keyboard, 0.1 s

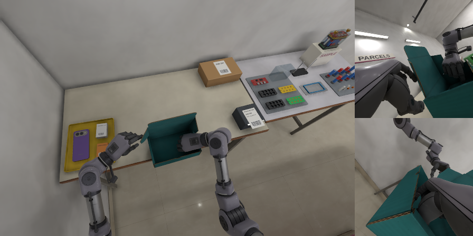R 68 792 272, -31 90 31, -92 -21 -34, 9, tips 15 30 125, 22 64 126, 5 44 74, -11 40 66, -27 38 59. L -137 698 263, 56 60 57, -42 80 -43, 32, tips 15 -13 124, 23 -76 125, 5 -44 74, -11 -40 66, -27 -37 60. Base. Camera 1634, 5 88 48, 100 -5 0

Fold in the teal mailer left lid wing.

R> z30 L> d13 r2 w4 q3 z2 index 0 -1 1
